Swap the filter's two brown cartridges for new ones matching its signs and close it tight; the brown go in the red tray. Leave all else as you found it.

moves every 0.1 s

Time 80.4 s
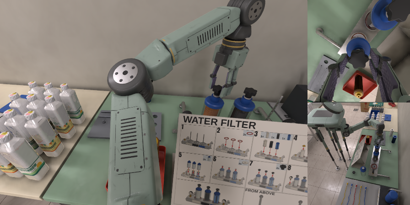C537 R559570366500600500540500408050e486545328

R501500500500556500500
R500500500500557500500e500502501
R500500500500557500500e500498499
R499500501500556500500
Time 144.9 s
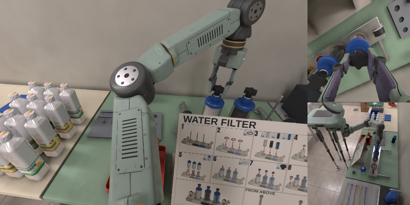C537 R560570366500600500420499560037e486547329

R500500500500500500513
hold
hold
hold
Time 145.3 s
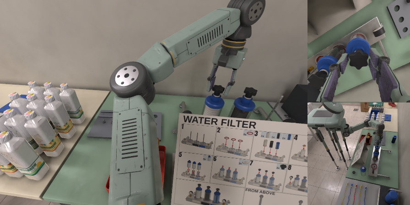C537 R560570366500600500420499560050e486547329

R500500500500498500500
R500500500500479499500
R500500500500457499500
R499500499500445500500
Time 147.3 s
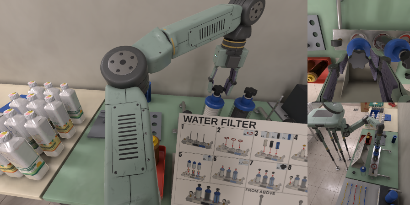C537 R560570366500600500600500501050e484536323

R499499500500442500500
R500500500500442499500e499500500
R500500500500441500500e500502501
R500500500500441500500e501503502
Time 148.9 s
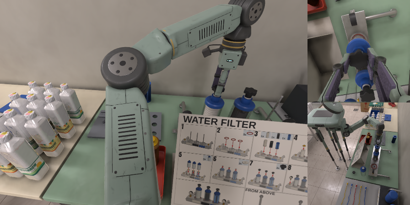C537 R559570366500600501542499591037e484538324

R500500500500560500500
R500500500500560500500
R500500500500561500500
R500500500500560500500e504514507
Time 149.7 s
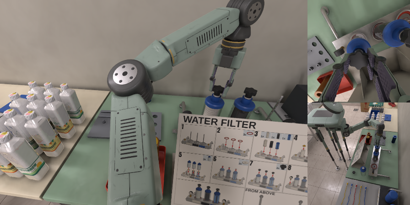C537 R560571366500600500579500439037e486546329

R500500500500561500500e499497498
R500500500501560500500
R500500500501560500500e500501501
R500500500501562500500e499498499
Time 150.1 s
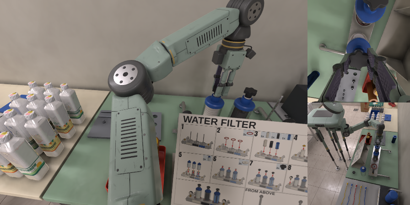C537 R559571366500600500502500400037e486546329

R500500500501560500500
R500500500501562500500e500500500
R500500500501560500500e499498499
R500500500501560500500
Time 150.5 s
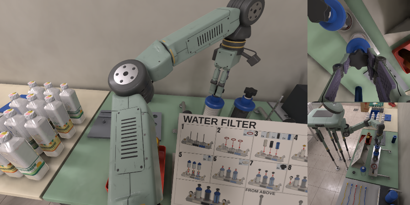C537 R559571366500600500423500436037e486545329

R500500500501560500500e498499499
R500500500501541500500e497494497
hold
R500500500501503499500
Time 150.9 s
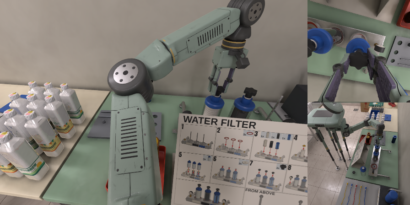C537 R559571366500600500401500489037e486545328

hold
R500500500501500499513
hold
hold
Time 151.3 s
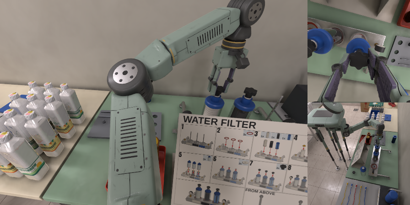C537 R560571366500600500401500490043e485545328

R500500500500500500500
hold
hold
R500500500500499500500
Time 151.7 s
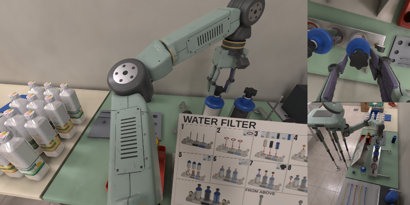C537 R560571366500600500401500490050e486545328

R500500500500481500500
R500500500500459500500
R499500500500446500500
R500500500501444499500
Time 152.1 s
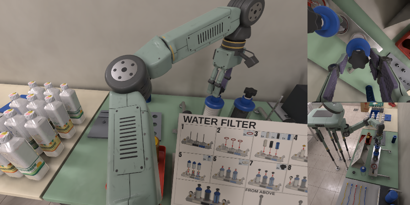C537 R559571366500600500424500435050e485542327

R500500500500443500500
R500500500500444500500
R500500501500443500500
R500500500500443499500e499495497
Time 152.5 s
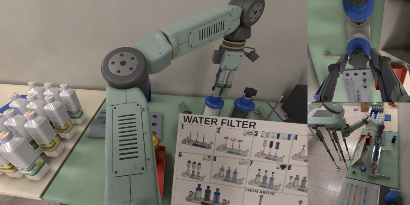C537 R559571366500600500497500400050e484537324

R500500500500444499500
R500501500500443500500e499500500
R500499500500443500500e500500500
R500500500500444500500e500500500
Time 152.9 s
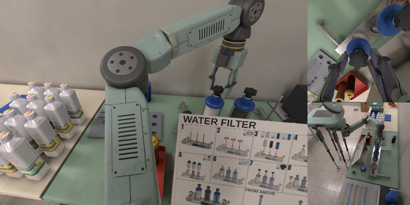C537 R560571366500600500572500431050e484536324

R500500500500443500500e500501500
R500500500500444500500
R500500500500444500500e500501500
R500500500500442500500
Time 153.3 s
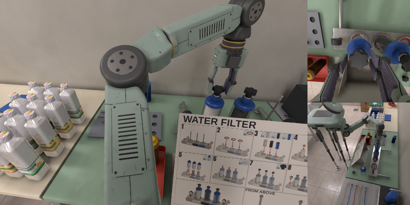C537 R559571366500600500600500506050e484536323

R500500500500443499500e500502502
R500500500500443500500
R500500500500444500500e500503502
R500500500500444500479e500503501
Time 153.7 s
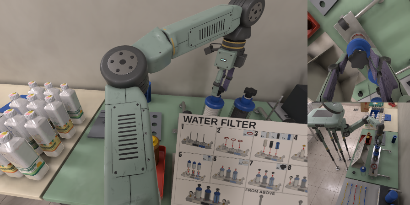C537 R560571366500600501561499579050e484536324

R500500500500462500500
hold
R500500500500497500500
R500500500
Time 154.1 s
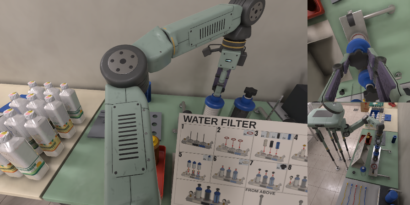C537 R560570366500600501541500591037e484536323

hold
hold
hold
R500500500500502500500
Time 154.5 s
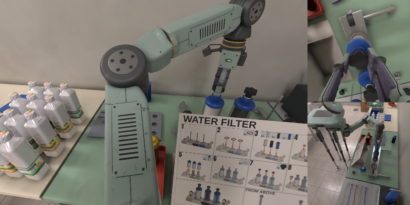C537 R560570366500600501541500591037e484536323

R500500500500519500490
R500500500500541500500
R500500500500554500500
R500500500500557500500
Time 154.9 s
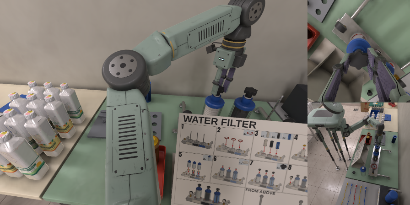C537 R559570366500600501586500551036e484539325

R500500500500556500500
R500500500500556500500
R500500500500556500500
R500500500500556500500
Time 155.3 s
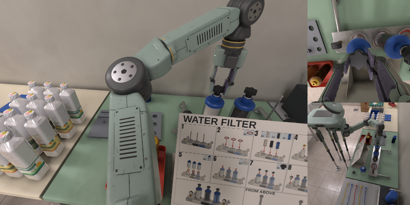C537 R559571366501600500595500470036e485544328

R500500500500556500500
R500500500500557500500e501501501
R500500500500557501500
R500500500501557500500e501501501
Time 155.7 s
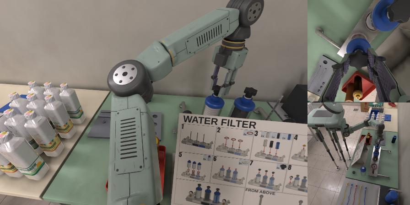C537 R559571366501600500542500409036e485546329

R500500500501557500500e499498499
R500500500501558500500
R500500500501557500500e500499500
R500500500501556500500e498496498
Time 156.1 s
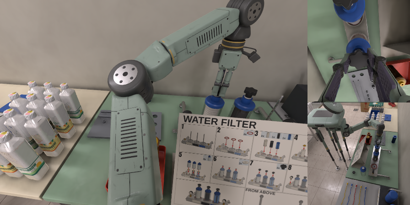C537 R559571366500600500460500408036e486546329

R500500500501553500500
R500500500501547500500
R500500500501536500500
R500500500501526500500e497494497
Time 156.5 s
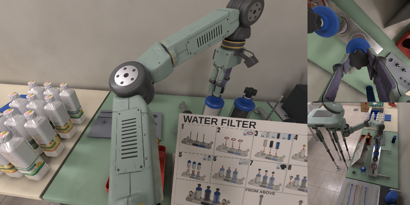C537 R559571366500600499414500448036e486547329

R500500500501516500500
hold
hold
R500500500500502500515
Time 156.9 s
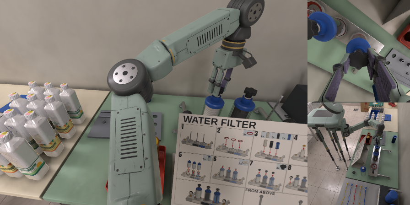C537 R559571366500600500410500456037e485545328

hold
hold
hold
hold
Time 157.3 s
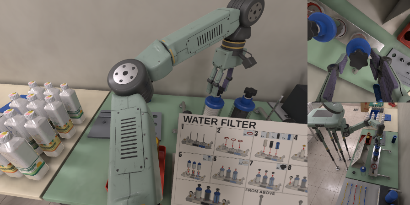C537 R559571366500600500410500457052e486545328

hold
R500499500
R500487500
R499473501501499499518
R494471505502493499500
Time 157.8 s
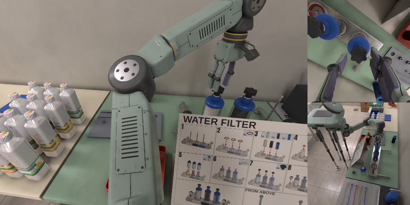C537 R559564367501600501411501455054e487542327

R487480512504486499500
R477496522506477498500
R469510530508468497500
R464518534509463495500
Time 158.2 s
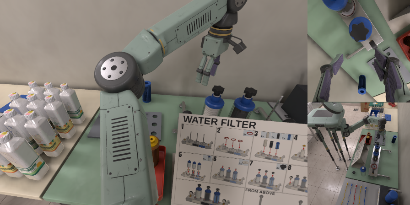C537 R548563377502599511434509425070e481540325

R464519535509463494500
R462519536509462492500
R463519535510463491500
R462520536510462489500
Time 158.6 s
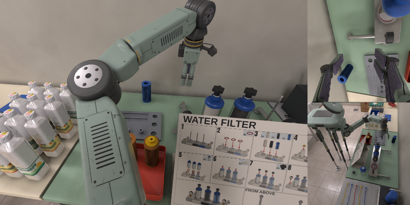C537 R532572392503596526486526405070e466543322

R463519535509463488500
R462519536509463486500
R463518535509465485500
R462520536509464483500
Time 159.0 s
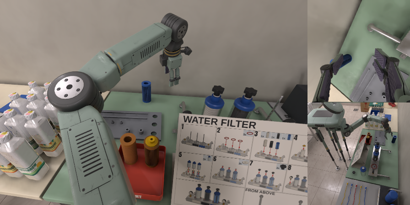C537 R516580407505591541543535417070e455549319

R463520536508465482500
R463519535508466481500
R462519536508466479500
R463519536508467478500
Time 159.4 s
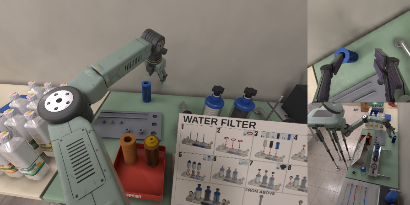C537 R500588423507584554586522454070e447557317

R464518534508469478500
R471515528507475481500
R476512522505481485500
R487507513503489491500
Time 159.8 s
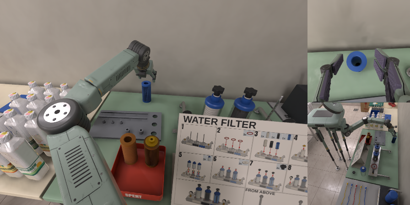C537 R488594433508577563599501487070e443566316

R495503505502495496500
hold
hold
hold
hold
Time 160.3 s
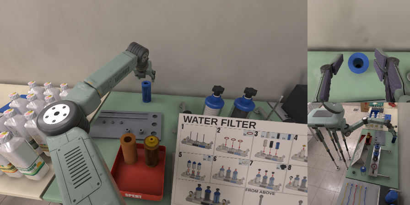C537 R487595434508576564599499489070e443567316

R500511500
R500523500
R500528501
R500524500
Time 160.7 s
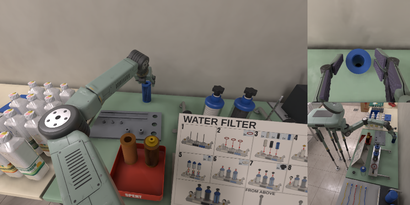C537 R487604434508576564599500489070e442570315

R500514500
R500505500
hold
R500500500500500500480
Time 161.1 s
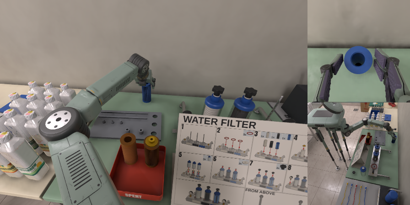C537 R487606434508576564599500488070e441572315

hold
hold
hold
hold
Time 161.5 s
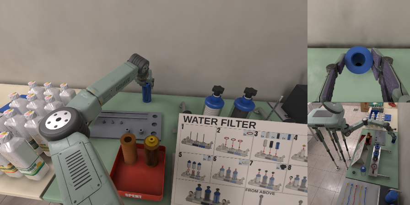C537 R487606434508576564599500488055e441572315

hold
R500498499500500500494
R501485499
R502469498
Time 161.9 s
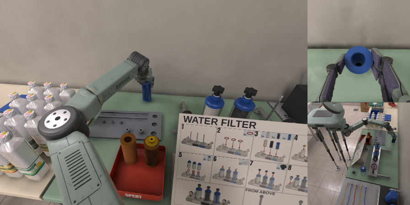C537 R488602434508576564599500488054e441571315

R505458494
R508453489
R512453484
R516455480
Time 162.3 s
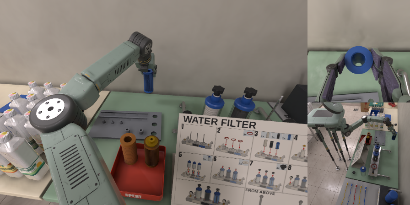C537 R492582428508576564599500488054e443561314

R519460477
R521462475
R521463473
R522462472
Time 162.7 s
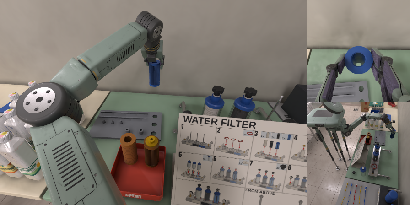C537 R501566417508576564599500489054e444551311

R523462472e507484498
R523464473e509490502
R523465474e510494505
R522463473e512493506
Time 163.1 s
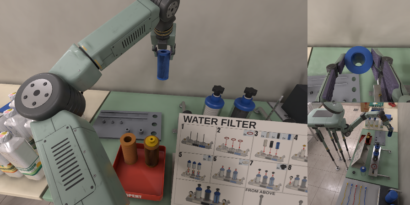C537 R510550405508576564599500488054e447546311

R522464473e514488504
R521466475e516491506
R517472480e514493506
R512480486
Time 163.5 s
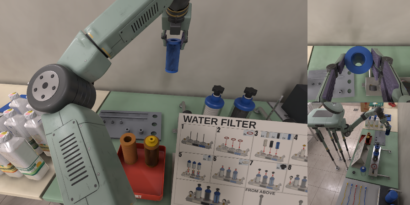C537 R518536395508576564599500488054e453542313

R506489492
hold
hold
hold
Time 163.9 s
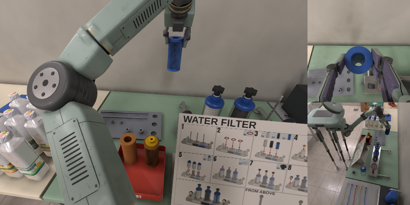C537 R520535394508576564599500488054e454540313

hold
B499498500
B498494500
B496489500
B494485500
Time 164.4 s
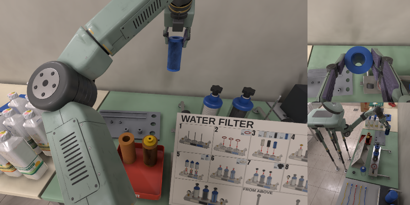C537 R519535394508576564599500488054e454540313

B492481500
B491477500
B490474500
R501500500 B488470501
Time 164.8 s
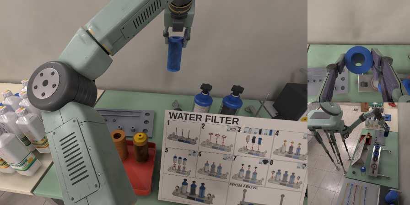C537 R519535394508576564599500488054e454540313

B487467501
B486463500
B485462500
B484460500
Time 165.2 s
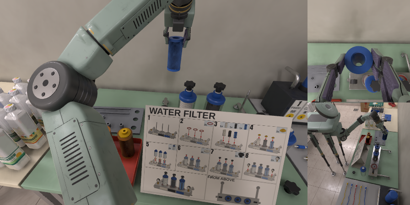C537 R520535394508576564599500488054e454540313

B483459501
B483457501
B483456500
B483455500
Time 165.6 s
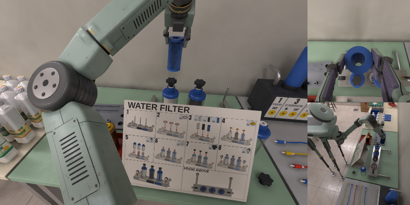C537 R520535394508576564599500488054e454540313

B483456500
B482456501
B483457501
B483458500
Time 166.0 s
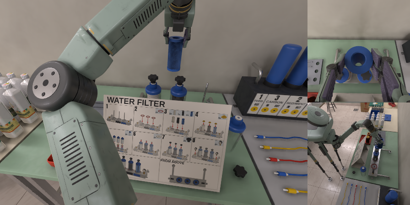C537 R520535394508576564599500489054e454540313

B484461500
B485462500
B486464501
B487467500
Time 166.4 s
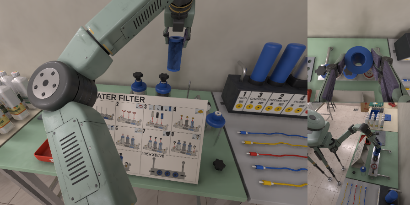C537 R520535394508576564599500488054e454540313

B488471500
B490474500
B492478500
B493482500
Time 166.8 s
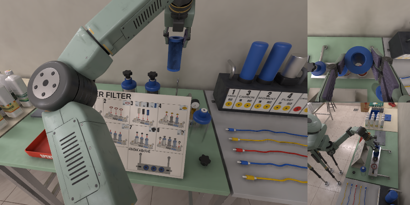C537 R520535394508576564599500488054e454540313

B494486500
B496490501
B498495500
hold
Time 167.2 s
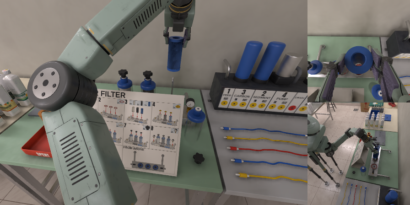C537 R520535394508576564599500488054e454540313

hold
hold
hold
R500516500
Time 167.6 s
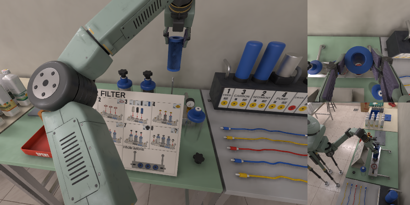C537 R520535394508576564599500488054e454540313

R500532500
R500546500500501500500
R501549500
R501551500499501500500
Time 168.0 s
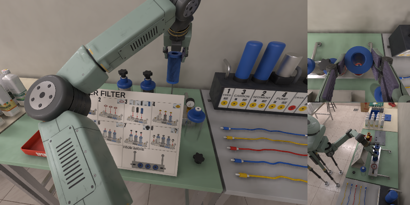C537 R520552394508576565599500488054e447549313

R501549500
R501541500e491524502
R500529499
R500516499
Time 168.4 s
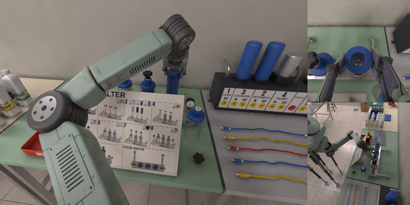C537 R520569394508576564599500487054e443559314

hold
hold
hold
hold
